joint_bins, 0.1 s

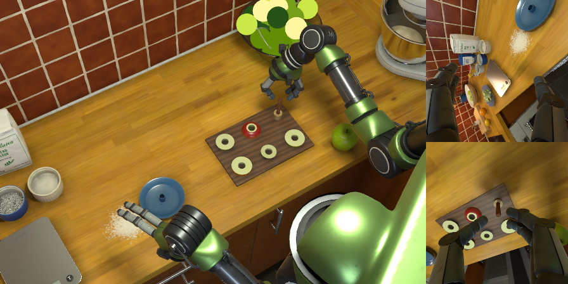R joints 15 12 94 37 -89 115, 564 -279 121, 0 0 -100, -57 -82 0, 32, tips 0 -25 145, 12 24 147, -12 24 147. L joints 10 -13 133 0 -108 0, 473 292 215, 77 14 -62, -61 -11 -78, 126, tips 0 75 145, 12 -74 147, -12 -74 147. Torso joints 816. Camera 9 536 1443, 37 -36 -85, -69 -73 1

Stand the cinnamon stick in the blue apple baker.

128 128 127 128 129 128 60 128 130 128 128 126 128 128 126 128 128 128 128 128 128 128 255 128 128 128 128 128 128 128 128 128 128
